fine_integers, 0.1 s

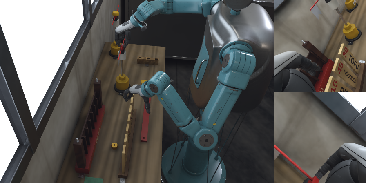R 518 -110 306, 4 4 -100, 100 -1 4, 3, tips 16 34 124, 16 60 125, 7 45 63. L 398 230 228, 0 0 -100, -82 57 0, 96, tips 15 12 123, 21 -106 124, 4 -106 125. Base. Camera 349 1058 1065, 5 -74 -68, -99 -10 4
51797,-10977,30620,22266,22139,871,330,1560,3394,12400,1563,5959,12525,695,4489,6282,39810,23007,22841,14556,-27836,-12,9600,1518,1198,12310,2120,-10565,12424,411,-10619,12530,0,0,0

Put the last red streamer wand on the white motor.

51780,-10977,30270,22269,22137,869,0,1631,4601,12019,1772,4731,12136,693,4495,6278,39813,23010,22838,14555,-27837,-12,9600,1517,1198,12310,2120,-10566,12424,411,-10619,12530,-4,1,-3
